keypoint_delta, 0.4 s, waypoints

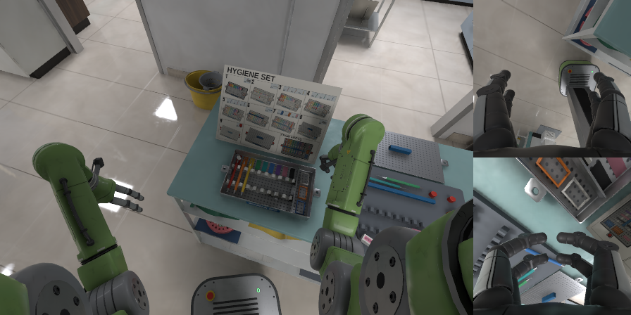R 342 701 383, 8 99 7, -46 -2 89, 13, tips 18 -14 131, 18 14 131, -18 14 130, -18 -14 130. L -367 652 245, 0 100 0, 100 0 10, 126, tips 18 74 147, 18 -74 147, -18 -74 147, -18 74 147. Base. Head -6 57. Camera 1639, 0 84 54, 100 0 0

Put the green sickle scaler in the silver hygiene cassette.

R657503509511494469540499467t500501500i500500500m500500500r500500500 L500500500 B500500500
